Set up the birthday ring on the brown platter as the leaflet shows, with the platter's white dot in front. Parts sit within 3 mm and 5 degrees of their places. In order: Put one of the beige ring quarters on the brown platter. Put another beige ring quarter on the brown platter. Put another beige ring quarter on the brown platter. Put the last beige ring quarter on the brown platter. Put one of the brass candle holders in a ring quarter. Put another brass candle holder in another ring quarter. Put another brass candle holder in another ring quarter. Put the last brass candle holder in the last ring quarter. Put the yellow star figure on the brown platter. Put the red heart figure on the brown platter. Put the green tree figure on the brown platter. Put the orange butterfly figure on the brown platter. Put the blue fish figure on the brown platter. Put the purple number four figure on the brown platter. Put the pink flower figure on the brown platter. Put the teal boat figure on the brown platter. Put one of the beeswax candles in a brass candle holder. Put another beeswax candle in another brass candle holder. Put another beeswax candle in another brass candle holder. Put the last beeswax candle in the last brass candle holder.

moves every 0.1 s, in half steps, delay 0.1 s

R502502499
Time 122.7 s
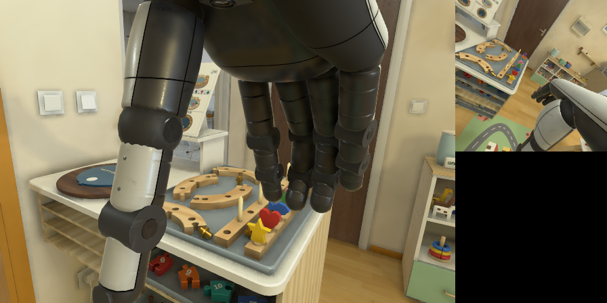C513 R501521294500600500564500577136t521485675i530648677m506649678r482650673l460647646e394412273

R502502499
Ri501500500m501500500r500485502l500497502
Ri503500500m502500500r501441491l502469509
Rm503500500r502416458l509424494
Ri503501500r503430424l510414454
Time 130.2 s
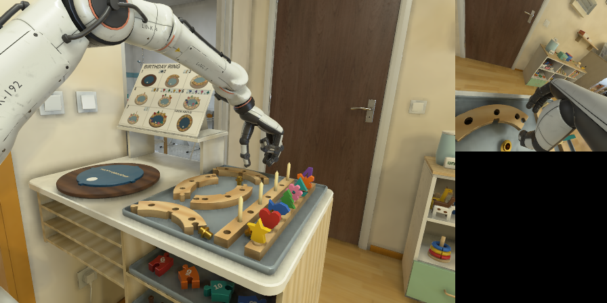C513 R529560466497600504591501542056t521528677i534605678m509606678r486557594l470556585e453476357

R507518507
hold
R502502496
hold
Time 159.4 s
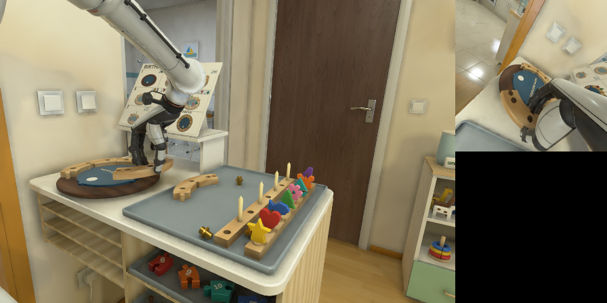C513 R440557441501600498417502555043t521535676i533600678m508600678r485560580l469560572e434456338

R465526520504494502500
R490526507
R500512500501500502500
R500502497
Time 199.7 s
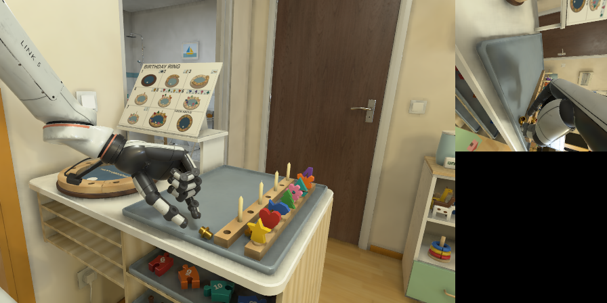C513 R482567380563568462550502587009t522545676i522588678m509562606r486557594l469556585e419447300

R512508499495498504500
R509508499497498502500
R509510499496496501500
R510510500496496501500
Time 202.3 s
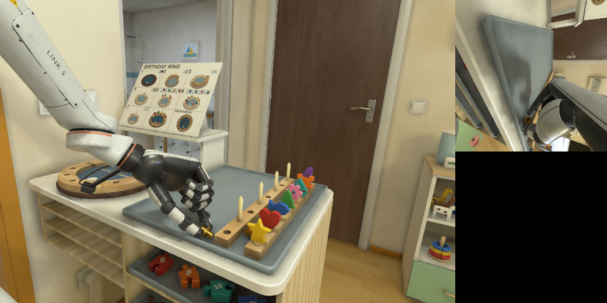C513 R488572380563566459546511588007t521546676i522588678m509562606r486557594l469556585e420447306

R503504498500502500500
R502504496501504502500
hold
R502506496500502500500
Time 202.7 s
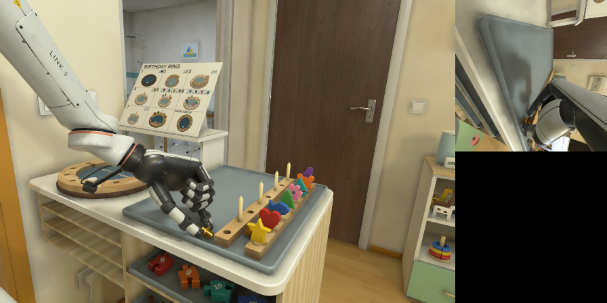C513 R488573381562566458547511587009t520545676i522588678m509562606r486557594l469556585e421447307

R503506498500502500500
R502502499500500500500t504495502
R500502497
Rt504496501
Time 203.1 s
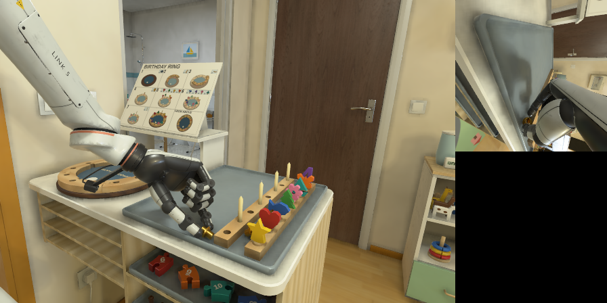C513 R489572381562566457548512587010t521544677i522588678m509562606r486557594l469556585e421447308

hold
Rt504496501
hold
Rt504497501
hold
R500500497
R502498499
R502498499500502500500
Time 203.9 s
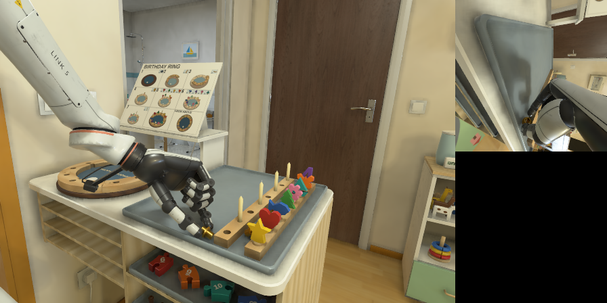C513 R489572381562566457548511587009t523544677i522588678m509562606r486557594l469556585e421447308

R502500499
R503500500500502500500t501498500
R503502500500504500500
Rt500499500
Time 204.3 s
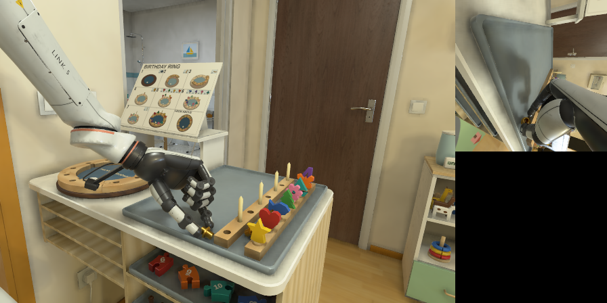C513 R489572381561566456549512586011t524543677i522588678m509562606r486557594l469556585e421447308

R502502499502502499500t499500500
R504502499502504499500
Rt498501500
R503504500500502500500t498502500
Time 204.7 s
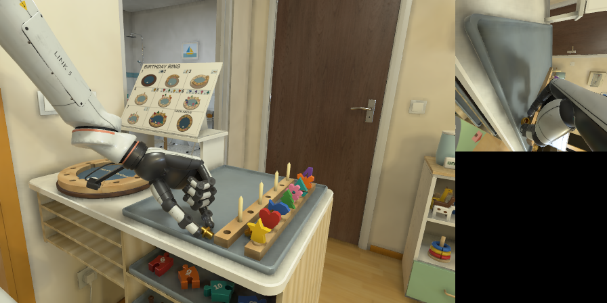C513 R489572381560566455551511585011t523543677i522588678m509562606r486557594l469556585e421447309

R503504498
R505506496
R505508496
R505508496
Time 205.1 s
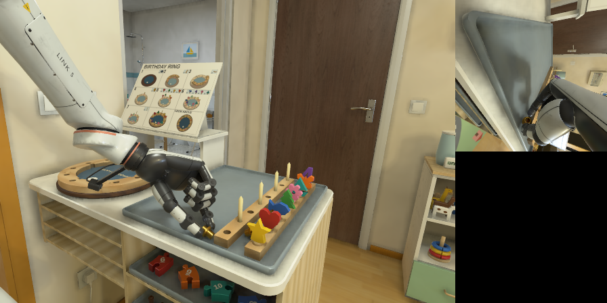C513 R489573381560566455552511585009t521545677i522588678m509562606r486557594l469556585e421447310

R502506496
R502504496
hold
Rt500500499
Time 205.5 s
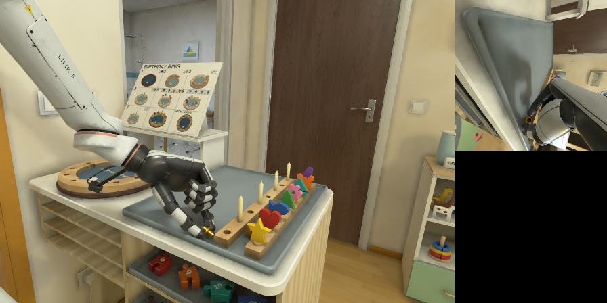C513 R490573381560566455552511585008t521545677i522588678m509562606r486557594l469556585e422447311

hold
Ri500500499
R502504499
hold
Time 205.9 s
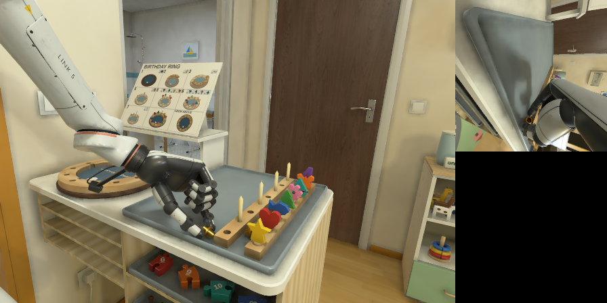C513 R490573381560566455552511585008t521546676i522587678m509562606r486557594l469556585e422447311

Ri500499500
Rt501504499i501496499m500499497r500501498l501500498
Rt501506499i501494499m500499495r500500496l501501496
R503504498r500500496
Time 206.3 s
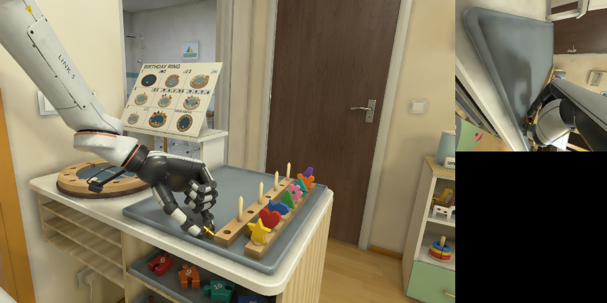C513 R490573381560566455552511585005t522547676i522585677m509562604r486557593l470556584e422447311

Rt500502500i500498500m500500495r500500496l501501496
Rt500502500i500498500m500500495r500500496l501501497
R503500498t500501500i500499500r500500496l500501497
R505500496m500500496r500501496l500500497
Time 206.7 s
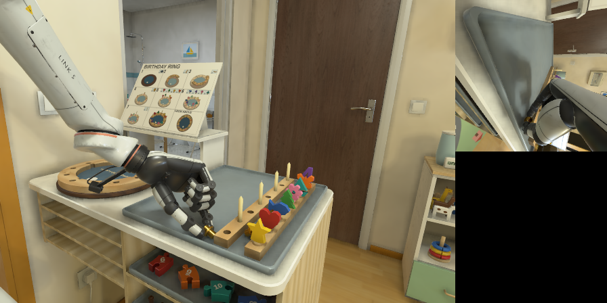C513 R490573381560566455552511585003t522549676i523583677m509562598r486557587l470557579e422447311

R506500495i500500501r499502498
R506500495t500501500i500501500m499500500r499502500l500499501
Rm499500503r499501503l500499503
Rm500500504r500500503
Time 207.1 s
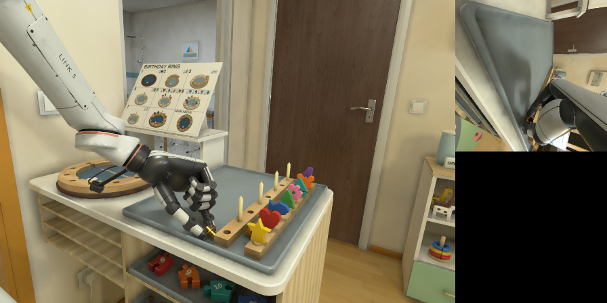C513 R491573380560566455552511585003t522549676i523584678m509562596r486558585l469557577e422447311

Rm500500504r500499503l501499503
Rr500499503
Rt499500500i500499500m500500502l501500502
Rt499499500i499501500m500500502r500500502l501500502
Rt499497500i499503500m500500503r500500503l500500503
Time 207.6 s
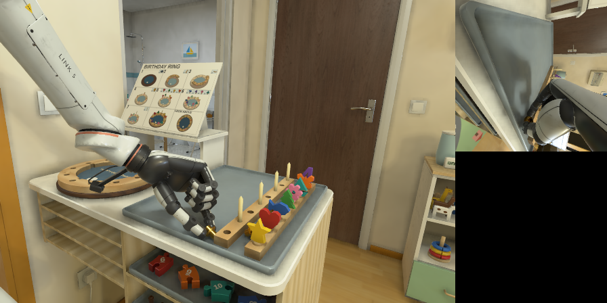C513 R491573380560566455552511585003t522549676i523584678m509562601r486557590l470556581e422447311

R505502496t500496500m500500503r500500503
R506502495m500500503l500500502
R506502495i500502501r500500501
hold
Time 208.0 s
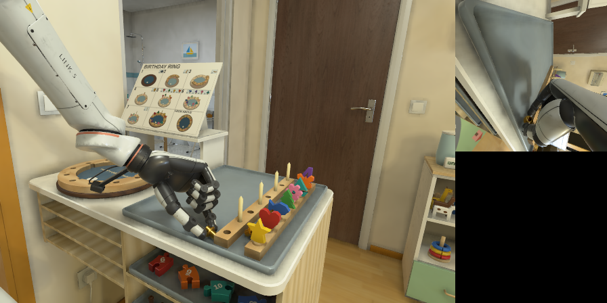C513 R491573380560566455552511585008t521545676i522587678m509562605r486557593l469556584e422447310

hold
hold
R503502498t500503501i500495500
Rt500504501i500494500
Rt500500501i500498499
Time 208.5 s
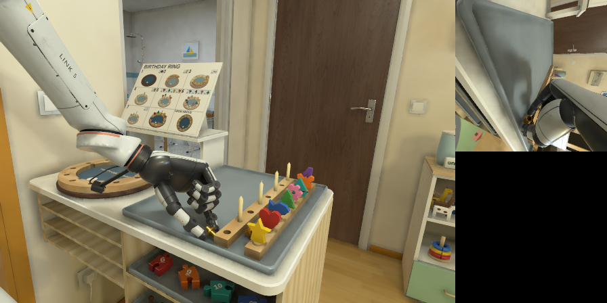C513 R492573380560566455552511585009t521545676i522588679m509562605r486557593l469556585e422447310

Rt500504498i500496498m500500499l501500499
R502502496t501507497i501494497m500500496r500500497l501500497
Ri501495499r500500496l501501496
R502498499i501495499m500500495r500500496
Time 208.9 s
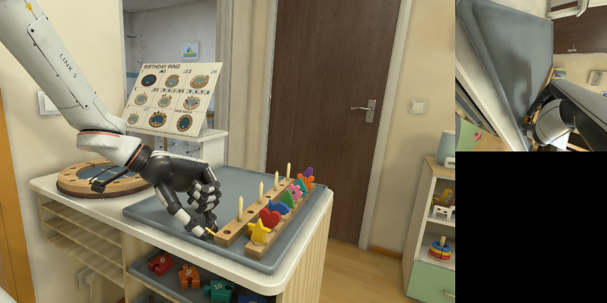C513 R491573380560566455552511585005t522547676i522584677m509562603r486557592l470556583e422447310

R500488500t500505499m500500495r500500496l500501496
R498478501r500501496
R495472506t499504499i500496499m500500496l500501497
R493470510t500505499i501495499m500500496r500501497l500501497
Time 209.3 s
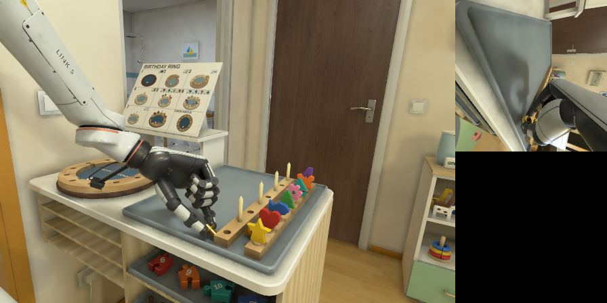C513 R491569380560566455552511585002t522549676i523583677m509562597r486558586l469557578e421447307

R494472512t500504499i500497499m500500496r500501496l501501497
R496478508t500502500i500499500
R500490503r500501499l501500500
Ri500498500m500500501r499501501
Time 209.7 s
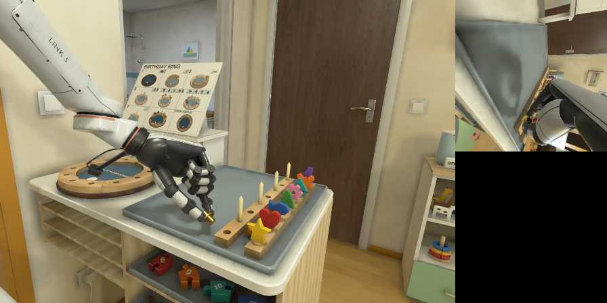C513 R489564382560566455552511585002t521549676i523583678m510562593r486559583l470558575e420447304

Rt500503499i500497499
R502502499i500496499
Rt500504499r500500501l500499501
hold
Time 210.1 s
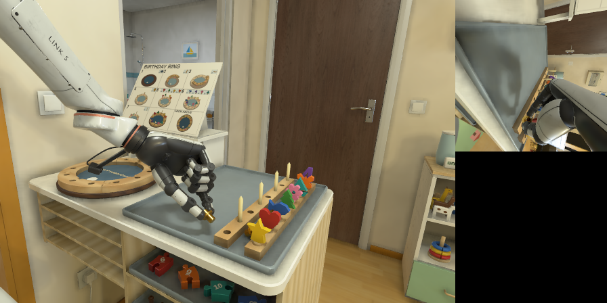C513 R489563383560566455552511585002t521549676i522583678m510562594r486559584l470558576e420447304

hold
hold
hold
R487486512504502505500
R468470528506502508500
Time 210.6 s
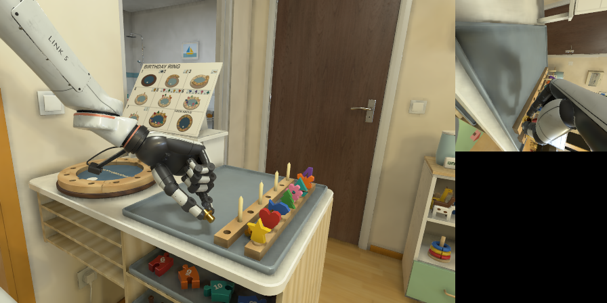C513 R489563383560566455552511585002t521549676i522583678m510562594r486559585l469557577e420447304

R446470544509500513500i501495499r500500499
R431482558513502518500t501505499i501494498m500500499r500500498l501501499
R424488565514502519500t501506499i501493498m500501498r500501497l501501498
R423492568512502521500t501508498i501493498m500501497r500501497l501501497
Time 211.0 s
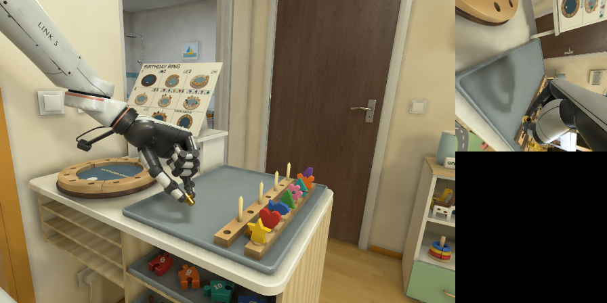C513 R475558394552575460552509585002t522549676i523582678m510562594r486559584l469558576e419447302

R424494565512502521500t501509498i501493498m500501497r500501497l500501497
R422496566515502521500i501492497m500501497r499501497
R422496566515502521500t500509497i501491497
R424496565515500521500
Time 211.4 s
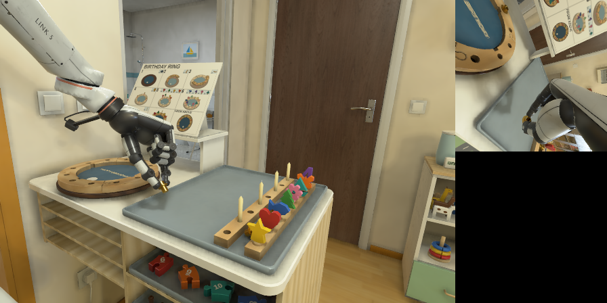C513 R458557410541585467552508585002t522550676i523582678m510564590r486560580l469559573e419447307

R420494567516500523500
R424496565515502521500
R423496568515502521500
R424496565515500521500
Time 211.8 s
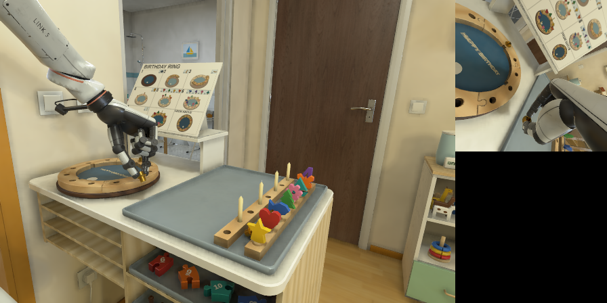C513 R440556425527593476552507585002t521550676i523582678m510564590r485560580l469559573e418448314

R422494566516500523500
R422496563517500520500
R422496566517500520500
R422496566515500521500
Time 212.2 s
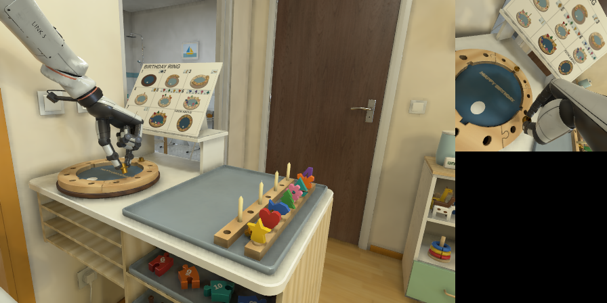C513 R422555440514598486551505586002t521550676i523582678m510564590r485560580l469559573e416449321

R422496566515500521500
R422498563515500521500
R424496562518500522500
R424496565518500522500
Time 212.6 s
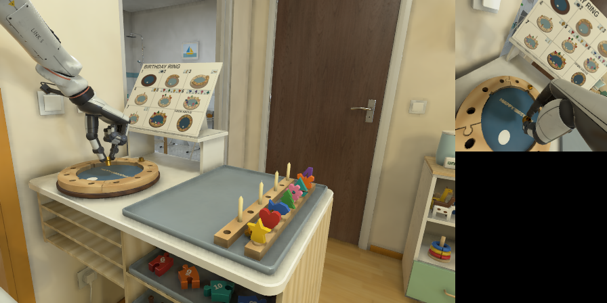C513 R404555456499600496551503586002t521550676i523582678m510564590r485560580l469559573e414452330

R424498565515500521500
R422502563515500521500
R428506561517500520500
R437514553514500517500
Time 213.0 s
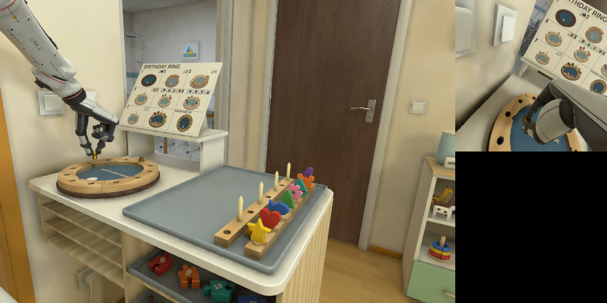C513 R386555471485599507551502586002t521550676i523582678m510564590r485560580l469559573e410455338

R457524536511500512500t501510498
R480530517507500507500
R495520504
hold
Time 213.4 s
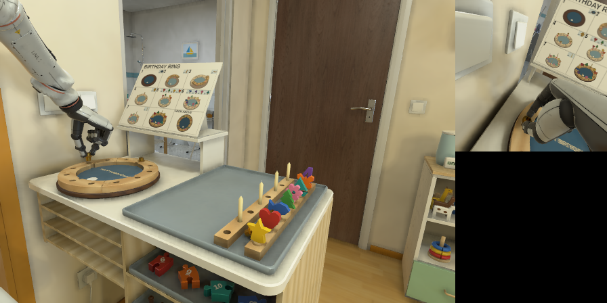C513 R377560479478597512551500586002t521550676i522582678m510564590r485560580l469559573e407459345

Rt501508497i501493498r500501499
Rt501505498i500496499r500501500
Rt501504499i500497500m499499502r500500502l501499502
Rm499499503r500499503l501499503
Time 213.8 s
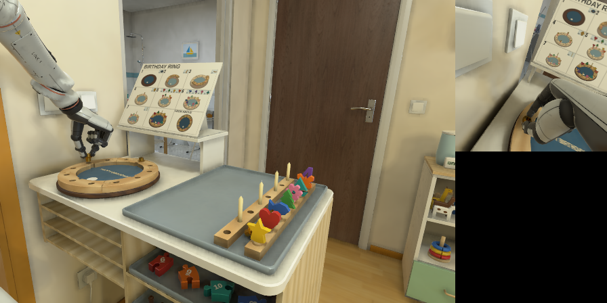C513 R377560479478597513551500586002t522550676i522583678m510564590r486561580l469559573e407459345

Rt501503499i501495499m500499504r500499503
R500498497m500499503r500499502
hold
hold
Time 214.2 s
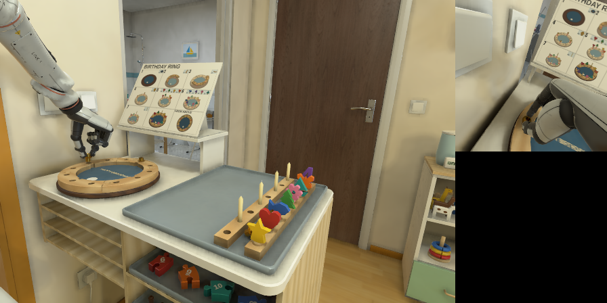C513 R377560479478597513551500586002t522549676i523583679m509563594r486559583l469558575e407459345

hold
R500502497
R502506496
R502510496t500504499m500500501r500500501l501499501
R503512498
R502512499
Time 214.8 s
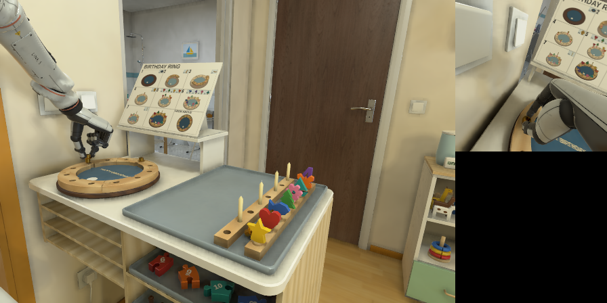C513 R377561478478597513551500586002t522549676i523583679m509562594r486559584l469558576e407459345

R500512497
R502512496
R502510496
R502508496
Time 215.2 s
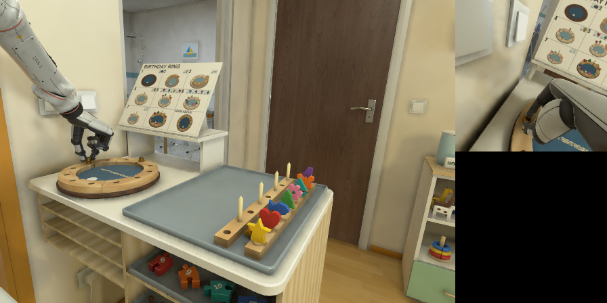C513 R378563478478597513551500586002t522549676i523583679m509562595r486559584l470557576e407460346

hold
hold
R500500497
hold
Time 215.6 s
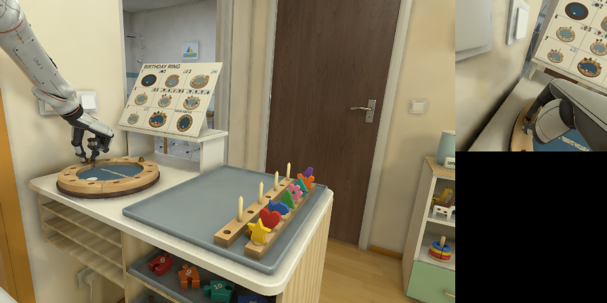C513 R378564478478597513551500586002t522549676i523583679m509562595r486559584l470557576e407460346

Rt500502499i500498499
Rt501500500i500499500
Rt500499500i500501500
Rt500498500i500502500
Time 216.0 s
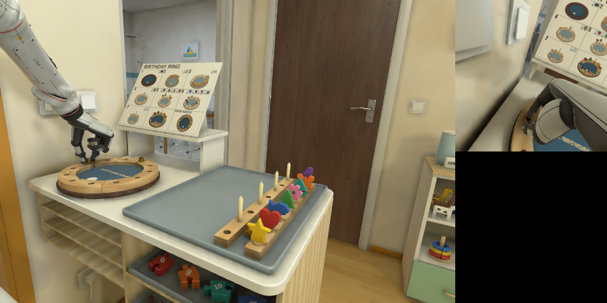C513 R378564478478597513551500586003t522548676i523584679m509562595r486559584l470557576e407460346

Rt500498500i500502500
Rt500497500i500503500
Rt500492500i499510499m500500503r500500503l500499502
Rm500501505l501498504
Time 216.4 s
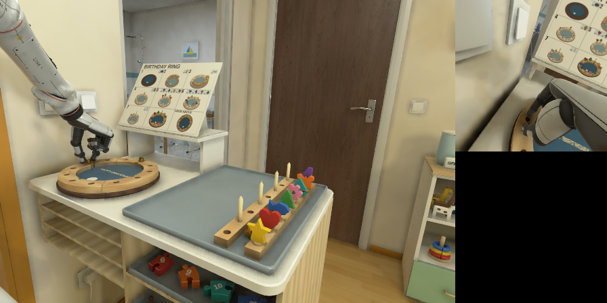C513 R378564478478597513551500586007t522546676i523586679m509562595r486559584l469557576e407460346

Ri499507500m500502505l501498504
Rt499498500m500500503r500500503l501499504
R500492497m499500503r500500503
R500480497r500500503l500500502
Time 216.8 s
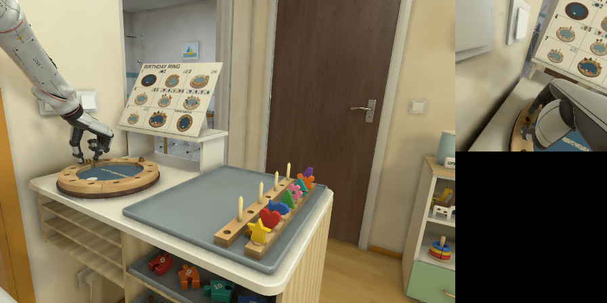C513 R378564478478597513551500586018t522539676i522595678m509563601r486559589l470555582e407460346

R510466493m500500503r500500503l500500502
R527454486499500498500r500499502l500501502
R551454475496500495500r500499502
R577464464494500492500m500499502
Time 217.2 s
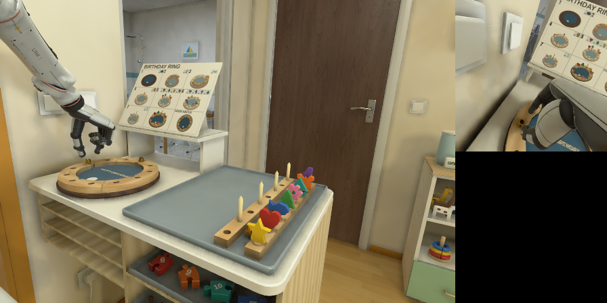C513 R381556477479597513551500586019t521539676i522595678m509563604r486558592l469555584e408458343

R593478458493500490500r500499501
R598488454495500489500r500499501
R599494453493500487500
R600498455492500489500
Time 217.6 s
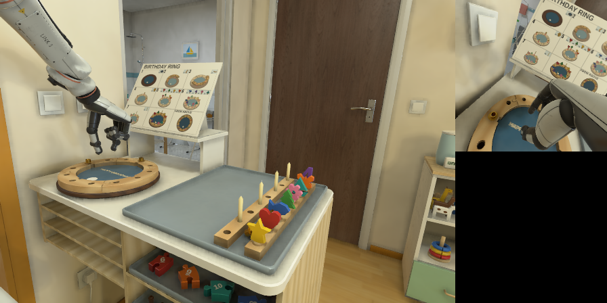C513 R405552466487599509551499586018t521539676i522595678m509562605r486557594l469556584e415452332

R599500456492500489500
R599500453493500487500
R599498453493500487500
R599498456492500489500
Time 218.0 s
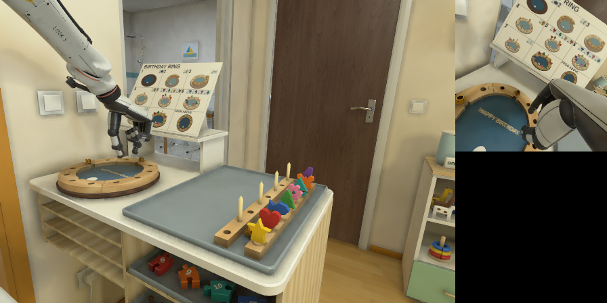C513 R424551457494600505551499586018t521539676i522595678m509562605r486557594l469556585e418450326

R599500456492502489500
R599500453493502487500
R599500453493500487500
R600500455493500487500
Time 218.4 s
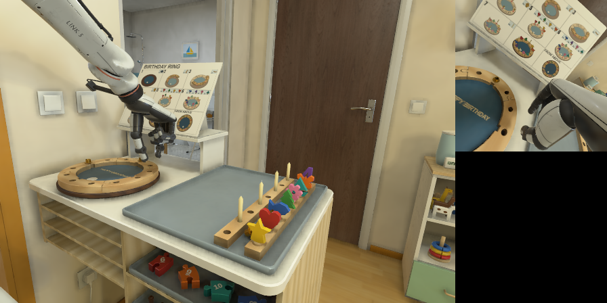C513 R448551446503600499551499586018t521539676i522595678m509562605r486557594l469556585e422448319

R600500455493502487500
R599500453493502487500
R599500453493500487500
R599500456493500487500
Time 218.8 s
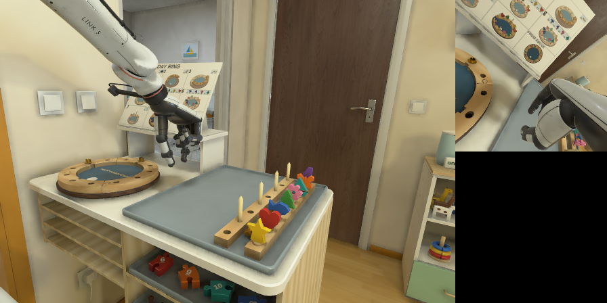C513 R468551437510599495551499586018t521539676i522595678m509562605r486557594l469556585e423448316

R599500456495500489500
R599500453493500487500
R599498453493502487500
R599500453493502487500
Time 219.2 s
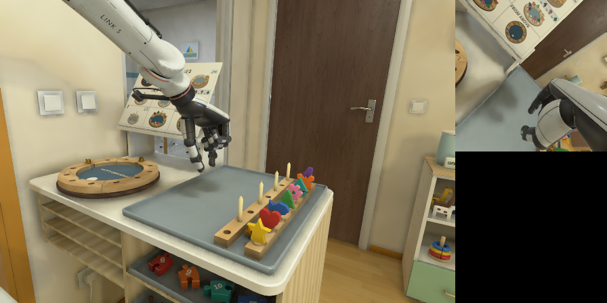C513 R490550427518598491551499586018t521539676i522595678m509562605r486557594l469556585e425448314

R600500455493500487500
R600500455493500487500
R598500454493502487500
R598504454493502487500
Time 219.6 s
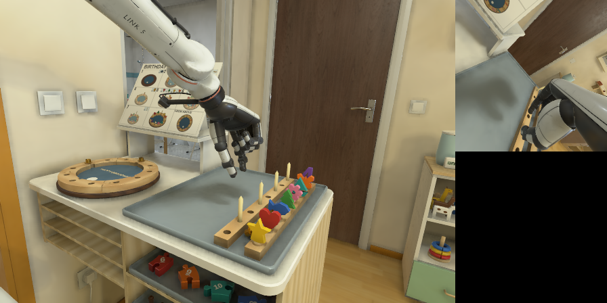C513 R512550417525596486551499586018t521539676i522595678m509562605r486557594l469556585e429448315

R590510460495500489500
R580520464496500491500
R557528473497500492500
R525536487
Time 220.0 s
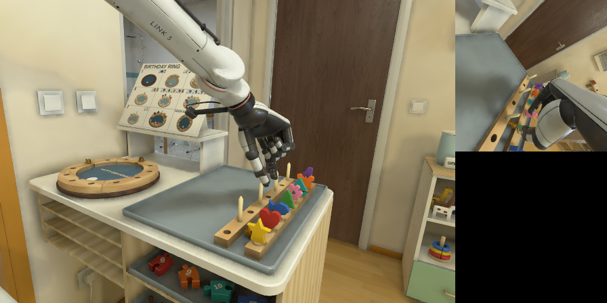C513 R531554408531593482552499586018t521539676i522595678m509562605r486557594l469556585e436450319

R506530495
hold
hold
hold
